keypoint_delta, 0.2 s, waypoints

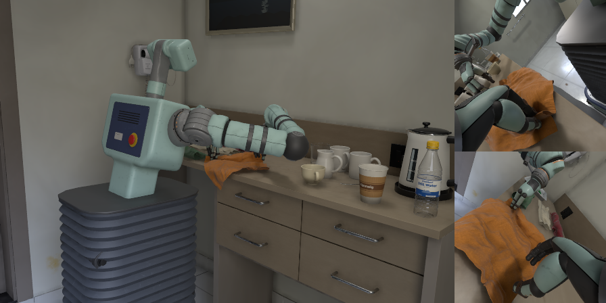R 139 364 1714, 0 100 0, -38 0 92, 40, tips 12 13 105, 17 65 105, 4 65 105. L -59 399 1824, 0 100 0, -61 0 79, 0, tips 12 -31 106, 17 -41 105, 3 -41 106. Base. Camera 1259, 0 20 98, 100 -2 0

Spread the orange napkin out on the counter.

R506508500493499499509499505t500500500i500500500m500500500 L500500500497500504503500497t502480493i500512495m501506497 B500500500
